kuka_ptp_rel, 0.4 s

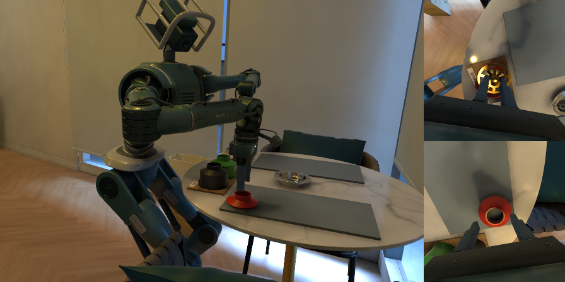R joints 78 66 -78 120 87 -94 53, 386 -275 825, -1 1 -100, 0 -100 -1, 68. L joints 100 54 -98 141 -86 86 -34, 286 172 842, 0 0 -100, 86 -50 0, 22. Torso joints 266. Base. Camera 556 -1164 1159, -28 93 -24, 95 30 4

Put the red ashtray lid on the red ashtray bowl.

R: PTP_REL {A1 -3.30, A2 -0.14, A3 -1.64, A4 -0.39, A5 -3.50, A6 3.37, A7 -0.22}
L: PTP_REL {A1 -1.09, A2 -5.07, A3 -1.19, A4 1.39, A5 -2.18, A6 -1.63, A7 6.47}
L: GRIP(18.5)
